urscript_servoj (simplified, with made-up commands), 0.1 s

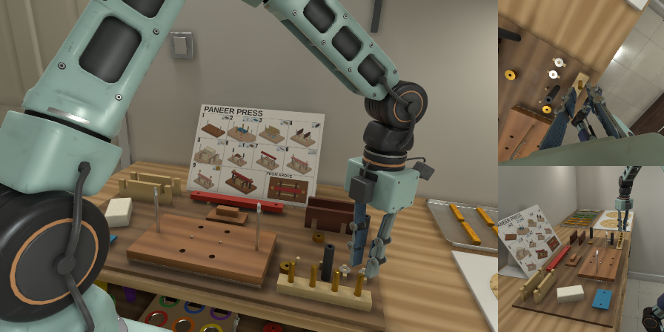R joints 16 32 -38 105 25 51 -20, 365 -339 112, 0 0 -100, -71 -70 0, 25. Torso joints 360. Base. Camera -159 -254 466, 91 23 -35, 26 -97 3
servoj([0.2723, 0.5579, -0.6695, 1.8350, 0.4338, 0.8982, -0.3550])
rq_move(209)
set_torso([0.360])
set_base([0.000, 0.000, 0.0000])

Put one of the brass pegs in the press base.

servoj([0.2742, 0.5628, -0.6659, 1.8368, 0.4374, 0.8920, -0.3567])
